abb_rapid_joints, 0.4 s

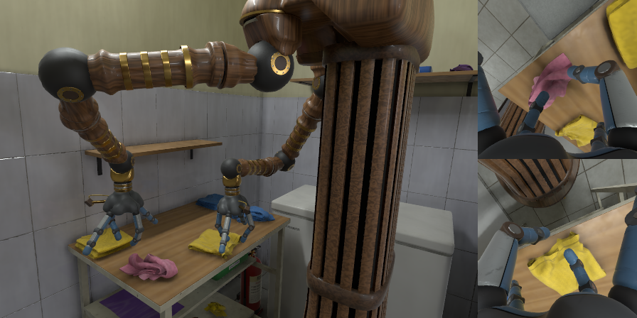R joints 37 40 -115 119 41 -98 73, 322 40 88, -9 -1 -100, 95 31 -9, 43, tips 0 -31 179, 146 0 158, 0 31 178, -141 0 162. L joints 58 87 -127 106 -105 56 61, 577 355 128, 0 0 -100, 99 12 0, 55, tips 0 37 179, 146 0 157, 0 -37 179, -143 0 161. Torso joints 526. Base. Camera -284 890 592, 57 -81 -17, -82 -58 3
T_ROB_R: MoveAbsJ [36.7,39.5,-115.0,119.0,40.6,-98.3,72.7], vmax, fine, tool0;
T_ROB_R: g_MoveTo 43.1;
T_ROB_R: Set_thumb [0.0,-31.5,178.5];
T_ROB_R: Set_index [145.6,0.2,158.0];
T_ROB_R: Set_middle [0.1,31.2,178.0];
T_ROB_R: Set_ring [-140.7,-0.1,162.2];
T_ROB_L: MoveAbsJ [57.9,87.1,-127.2,106.2,-105.4,55.5,61.0], vmax, fine, tool0;
T_ROB_L: g_MoveTo 54.5;
T_ROB_L: Set_thumb [0.0,37.4,178.6];
T_ROB_L: Set_index [145.7,0.0,157.4];
T_ROB_L: Set_middle [0.0,-36.7,178.9];
T_ROB_L: Set_ring [-142.5,-0.2,160.7];
Set_torso [525.8];
Set_base [0.0,0.0,0.0];

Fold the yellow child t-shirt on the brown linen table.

T_ROB_R: MoveAbsJ [35.8,45.1,-117.2,119.9,43.4,-94.6,61.6], vmax, fine, tool0;
T_ROB_R: g_MoveTo 31.5;
T_ROB_R: Set_thumb [0.0,-25.4,175.6];
T_ROB_R: Set_index [137.4,0.2,164.4];
T_ROB_R: Set_middle [0.1,23.0,174.9];
T_ROB_R: Set_ring [-139.5,0.0,162.4];
T_ROB_L: g_MoveTo 55.0;
T_ROB_L: Set_thumb [0.0,36.8,179.2];
T_ROB_L: Set_index [145.6,0.0,157.7];
T_ROB_L: Set_middle [0.0,-37.1,179.0];
T_ROB_L: Set_ring [-146.1,-0.2,157.0];
Set_base [0.2,0.0,0.0];
